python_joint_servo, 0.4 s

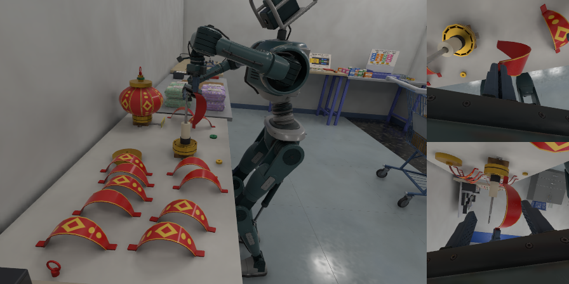R joints 63 66 -89 90 -21 61 49, 423 -206 934, -3 95 -32, -92 -16 -37, 76. L joints 106 12 -97 99 104 -84 59, 392 -20 1042, 1 0 -100, -43 -90 0, 2. Torso joints 418. Base. Camera 331 1190 1319, -3 -91 -41, -100 0 8
right.servo_j([1.092, 1.155, -1.555, 1.568, -0.362, 1.068, 0.862])
right.gripper.move(0.076)
left.servo_j([1.848, 0.216, -1.693, 1.730, 1.823, -1.467, 1.037])
left.gripper.move(0.002)
torso.move(0.418)
base.move(0.000, 0.000, 0.000)

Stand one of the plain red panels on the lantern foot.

right.servo_j([1.267, 1.220, -1.644, 1.775, -0.807, 0.950, 0.833])
left.servo_j([1.837, 0.392, -1.662, 1.986, 1.800, -1.483, 0.760])
left.gripper.move(0.000)
torso.move(0.419)
